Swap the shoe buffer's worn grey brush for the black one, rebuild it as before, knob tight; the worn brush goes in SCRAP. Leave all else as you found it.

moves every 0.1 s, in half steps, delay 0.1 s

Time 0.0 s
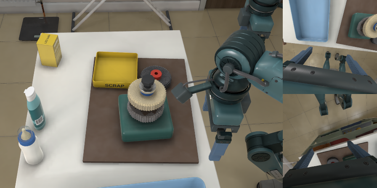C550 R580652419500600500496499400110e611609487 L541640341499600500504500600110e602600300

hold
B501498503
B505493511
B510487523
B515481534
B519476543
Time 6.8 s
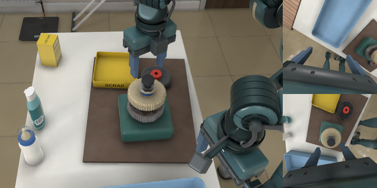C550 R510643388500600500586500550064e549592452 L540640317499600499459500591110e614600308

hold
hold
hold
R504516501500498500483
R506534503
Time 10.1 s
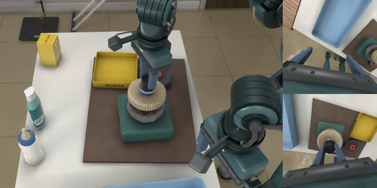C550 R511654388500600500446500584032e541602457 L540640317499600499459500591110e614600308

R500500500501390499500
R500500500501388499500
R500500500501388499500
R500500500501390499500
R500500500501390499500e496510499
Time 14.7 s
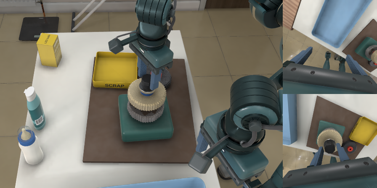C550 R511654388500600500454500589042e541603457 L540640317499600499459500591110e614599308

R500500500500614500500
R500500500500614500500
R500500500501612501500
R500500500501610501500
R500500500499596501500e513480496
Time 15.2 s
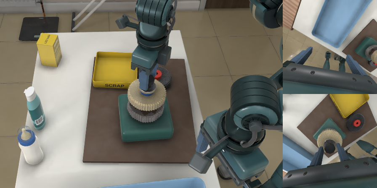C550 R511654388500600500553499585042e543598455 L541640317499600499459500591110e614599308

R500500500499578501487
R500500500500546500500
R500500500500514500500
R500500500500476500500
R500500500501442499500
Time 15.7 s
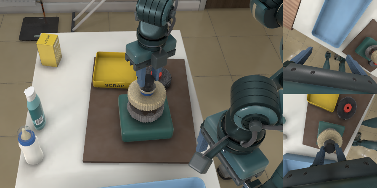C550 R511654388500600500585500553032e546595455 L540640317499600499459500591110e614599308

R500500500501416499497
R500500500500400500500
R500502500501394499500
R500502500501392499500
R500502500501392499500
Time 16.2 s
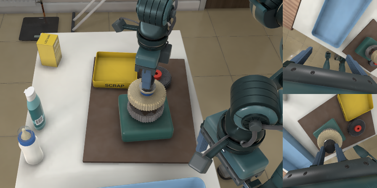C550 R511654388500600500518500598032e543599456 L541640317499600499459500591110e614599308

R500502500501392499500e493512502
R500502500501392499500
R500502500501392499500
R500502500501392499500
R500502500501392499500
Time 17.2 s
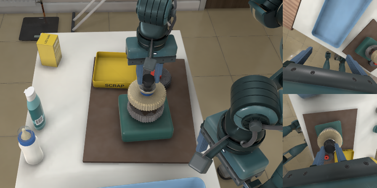C550 R511654388499600500403499477032e538607457 L541640317499600499459500591110e614599308

R500502500501392499500
R500502500500392497500
R500502500500392497500
R500502500501392499500e499506496
R500500500501392499500
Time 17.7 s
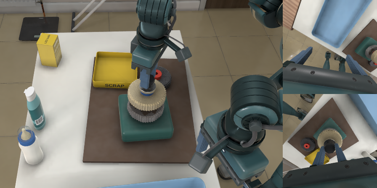C550 R511654388499600499466499406032e537611458 L541640317499600499459500591110e614599308

R500498500501392499500
R500498500501394499500
R500496500501408499500
R500496500501426499500
R500496500501456499500
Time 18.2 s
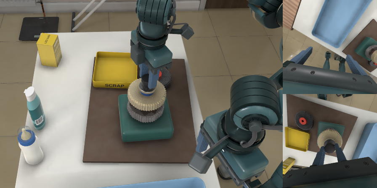C550 R511653388500600499553500415032e536613458 L540640317499600499459500591110e614600308

hold
hold
hold
R500500500500500500500
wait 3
R500498500500502500510
R500496500501508501500
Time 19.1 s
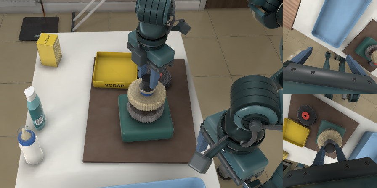C550 R511653388500600500564500423032e536614457 L540640317499600499459500591110e614599308

R500498500501532501500
R500500500500560500500
R500500500500586500500
R500500500500604500500
R501502499500612500500
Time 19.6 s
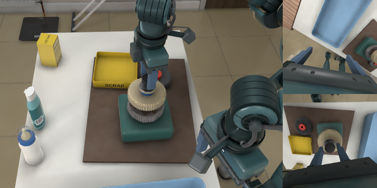C550 R511653388500600500519500402042e536613457 L540640317499600499459500591110e614600308

R500502500500612500500e504486501
R500500500501612501500
R501500501501614501500
R500502500501614501500
R500500500499614501500
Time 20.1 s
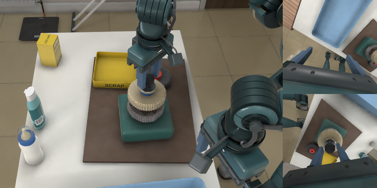C550 R511653388500600501425501434042e537610457 L541640317499600499459500591110e614599308

R500500500499614501500e506484500
R500500500500612500500
R500500500501612501500
R500500500501614501500
R500500500500614503500
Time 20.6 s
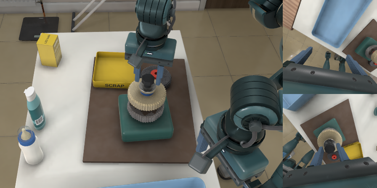C550 R511653388500600500405500531042e539607457 L540640317499600499459500591110e614600308

R500500500499612501500e508482500
R500500500500612500500
R500500500500614500500
R500500500501614501500
R500502500501612501500
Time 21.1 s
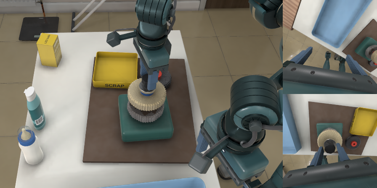C550 R511654388500600500478500598042e541603457 L540640317499600499459500591110e614600308

R500500500499612501500e511476494
R500500500499610501500
R500500500500598500500
R500502500500578500487
R500500500500546500500
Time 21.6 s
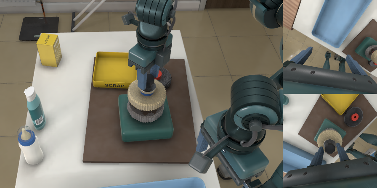C550 R511654388500600500567500574042e543598455 L540640317499600499459500591110e614599308

R500500500500514500500
R500500500500474500500
R500500500500440500500
R500500500500412500500
R500500500500396500500
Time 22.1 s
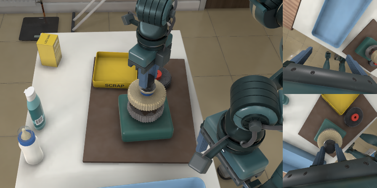C550 R511654388500600500555500583032e543598456 L540640317499600499459500591110e614600308

R500500500501388499500
R500500500501386499500
R500500500501386499500
R500500500501386499500e494512500
R500500500501386499500
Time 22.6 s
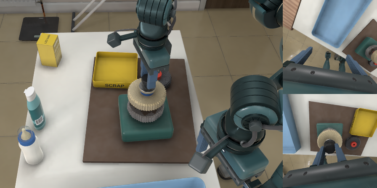C550 R511654388500600500457500590032e540603457 L540640317499600499459500591110e614600308

R500500500501386499500
R500500500500386497500
R500500500500386497500
R500500500500386500500
R500500500500386497500e497508500
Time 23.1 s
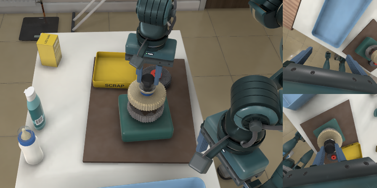C550 R511654388499600500400499508032e539607457 L541640317499600499459500591110e614600308

R500500500500386497500
R500500500500388497500
R500500500500388497500
R500500500500386497500
R500500500501386499500
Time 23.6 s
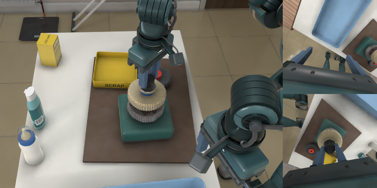C550 R511654388499600500442499418032e537610458 L541640317499600499459500591110e614600308

R500498500501386499500
R500496500501386499500
R500496500501388499500e500502494
R500494500501402499500
R500494500501422499500
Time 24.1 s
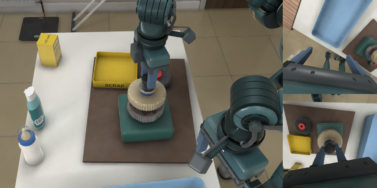C550 R511653388500600500540500408032e536614458 L540640317499600499459500591110e614600308

R500494500501454499500
hold
hold
hold
R500500500500500500500
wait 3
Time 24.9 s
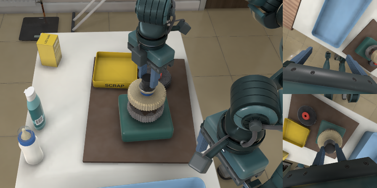C550 R511653388500600500564500423032e536614457 L540640317499600499459500591110e614600308

R500496500500502500510
R500494500501508501500
R500494500501530501500
R500500500500556500500
R500502500499580501500
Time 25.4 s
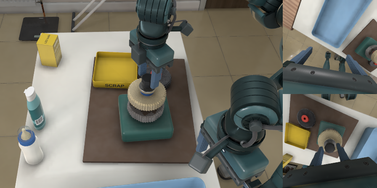C550 R511653388500600500551500414042e536614457 L541640317499600499459500591110e614600308

R500502500500598500500
R500500500500604500500
R500502500501606501500
R500502500501606501500e506484500
R500500500500606500500
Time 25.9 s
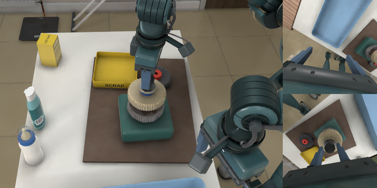C550 R511653388500600501464500407042e537612457 L540640317499600499459500591110e614600308

R500498500499606501500
R500502500500606500500
R500500500500606500500
R500500500501606501500
R500500500501606501500e508482500
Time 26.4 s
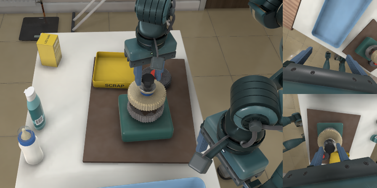C550 R511653388500600500403500477042e538609457 L540640317499600499459500591110e614600308

R501500499501606501500
R500500500500606503500
R500500500499606501500
R500500500499606501500
R500500500500606500500
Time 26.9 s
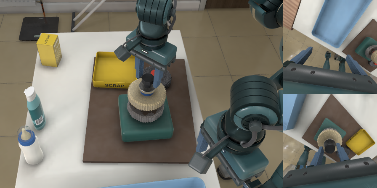C550 R511653388500600500426500567042e539605457 L540640317499600499459500591110e614600308

R500502500500606500500e510482496
R500500500500606500500
R500500500501606501500
R500500500501606501500
R500500500500606500500
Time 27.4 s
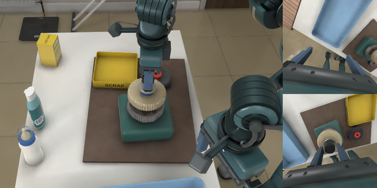C550 R511653388500600500514500599042e542601456 L541640317499600499459500591110e614600308

R500500500500604500500
R500500500501592501500
R500500500501574501487
R500500500499544501500
R500500500499512501500e504492501
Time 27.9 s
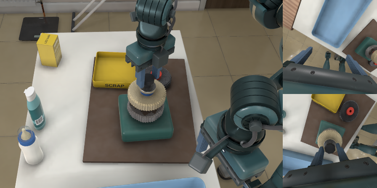C550 R511653388500600500581500558035e544598455 L540640317499600499459500591110e614600308

R500500500500474500500
R500500500500444500500
R500500500499418499500
R500500500500402500500
R500500500501394499500
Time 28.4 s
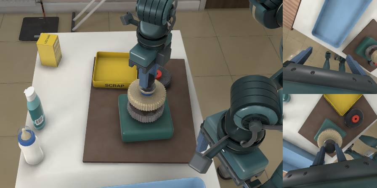C550 R511653388500600500550500587032e543599456 L540640317499600499459500591110e614600308

R500500500500394497500
R500500500500394497500
R500500500501394499500e494510500
R500502500500392500500
R500502500500392500500
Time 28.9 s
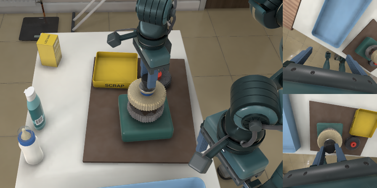C550 R511653388500600500456500590032e541603457 L540640317499600499460500591110e614600308

R500502500501394499500
R500502500501394499500
R500502500500394497500
R500502500500394497500
R500502500499392499500e496508499
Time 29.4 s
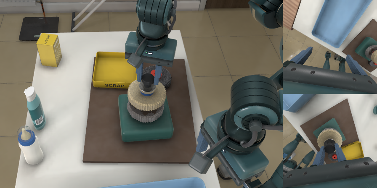C550 R511653388500600500401500514032e539607457 L541640317499600499459500591110e614600308

R500502500500392497500
R500502500500394497500
R500502500500394497500
R500502500500394497500
R500502500500394497500
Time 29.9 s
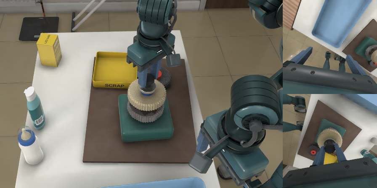C550 R511653388499600500433499425032e537610457 L541640317499600499459500591110e614600308

R500500500503392497500
R500500500501392499500
R500498500501394499500e499504496
R500498500501396499500
R500496500501408499500
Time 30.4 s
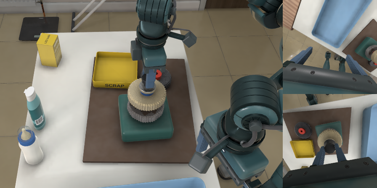C550 R511653388500600499524499403032e536613458 L540640317499600499459500591110e614600308

R500496500503426500500
R500496500501458501500
R500496500501484501500
hold
hold
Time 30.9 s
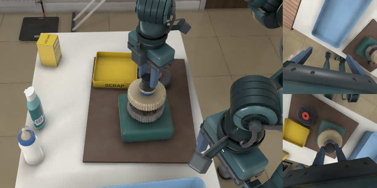C550 R511653388500600500564500423032e536615457 L540640317499600499459500591110e614600308

R500500500500500500500
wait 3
R500498500500502500510
R500496500501508501500
R500498500501532501500
R500500500501560501500
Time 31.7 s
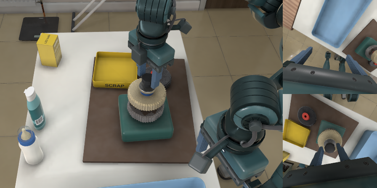C550 R511652388500600500560500420042e536614457 L540640317499600499459500591110e614600308

R500500500500586500500
R500500500500604500500
R500500500500612500500
R500500500501614501500
R500500500501614501500e507484504
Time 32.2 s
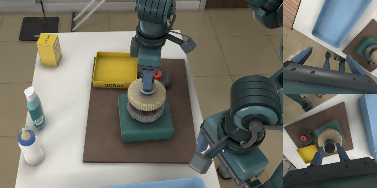C550 R511652388500600500478500403042e536613457 L540640317499600499459500591110e614600308

R500502500499614501500
R500500500499612501500
R500502500500612500500
R500500500501614501500
R500500500501614501500
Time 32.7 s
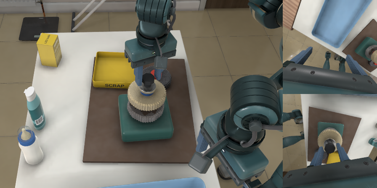C550 R511653388500600500405500470042e538610457 L540640317499600499459500591110e614600308

R500500500500612500500e508482500
R500502500500612500500
R500500500500614503500
R500500500500614503500
R500500500500614500500
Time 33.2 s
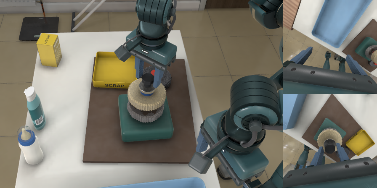C550 R511653388500600500426500567042e539606457 L541640317499600499459500591110e614600308

R500500500500612500500
R500500500501612501500
R500500500501614501500e511478494
R500500500500614500500
R500500500499610501500
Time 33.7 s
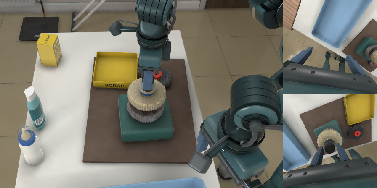C550 R511653388500600500520500598042e541602456 L540640317499600499460500591110e614600308

R500500500499596501500
R500500500500578500487
R500500500500546500500
R500500500500514500500
R500500500500476500500
